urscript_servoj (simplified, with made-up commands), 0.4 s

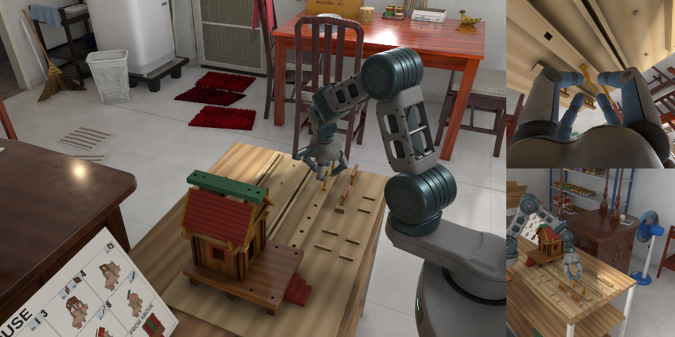R joints 14 21 21 117 19 29 43, 487 -343 110, -1 -34 -94, 2 -94 34, 40, tips 0 -29 157, 29 0 158, 0 30 158, -29 0 157. Torso joints 581. Base. Camera 290 747 870, 31 -76 -57, -93 -37 -2
servoj([0.2422, 0.3600, 0.3721, 2.0451, 0.3342, 0.5068, 0.7563])
rq_move(192)
set_thumb([0.000, -0.029, 0.157])
set_index([0.029, 0.000, 0.158])
set_middle([0.000, 0.030, 0.158])
set_ring([-0.029, 0.000, 0.157])
set_torso([0.581])
set_base([0.000, 0.000, 0.0000])

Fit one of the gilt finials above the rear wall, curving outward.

servoj([0.2363, 0.3761, 0.5032, 2.0462, 0.3341, 0.3757, 0.8656])
set_thumb([0.000, -0.030, 0.157])
set_index([0.030, 0.000, 0.157])
set_middle([0.000, 0.029, 0.157])
set_base([0.000, 0.000, 0.0002])
